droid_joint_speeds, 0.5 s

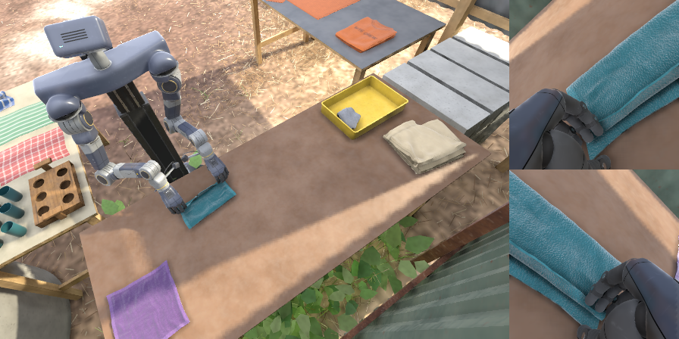R joints 20 17 -60 100 -4 -80 35, 447 -25 826, -5 0 -100, 99 14 -5, 24, tips 15 27 124, 21 66 125, 4 66 125, -13 67 122, -27 68 110. L joints 70 -13 -65 114 -11 -75 -4, 415 190 826, -6 0 -100, -99 -10 6, 24, tips 15 -28 124, 21 -66 125, 4 -66 125, -13 -67 122, -28 -69 109. Torso joints 597. Base. Camera 1148 82 1959, -50 22 -84, 52 85 -9

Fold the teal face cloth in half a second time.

[-0.02, 0.02, 0.01, 0.09, 0.03, -0.14, 0.00, 0.72, 0.000, 0.000, 0.000, 0.000, 0.004, 0.000, 0.000, 0.004, 0.000, 0.000, 0.002, 0.000, 0.000, 0.004, 0.000, 0.05, 0.00, -0.06, 0.09, -0.01, -0.15, -0.01, 0.72, 0.000, 0.004, 0.000, 0.000, -0.005, 0.000, 0.000, -0.002, 0.000, 0.000, -0.002, 0.000, 0.000, -0.004, 0.000, -0.002, 0.000, 0.000, 0.000]
